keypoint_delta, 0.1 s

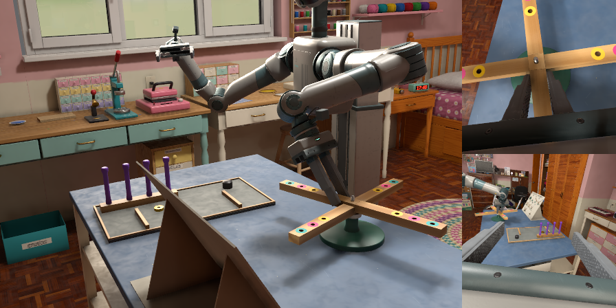R -239 176 1972, 10 10 -99, -99 5 -9, 128. L 248 453 1075, 40 81 -42, -73 0 -68, 29. Base. Camera 548, -1 29 96, 100 4 0

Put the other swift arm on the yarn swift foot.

R500500500500500500500500500 L500505501508500506493500492 B500500500
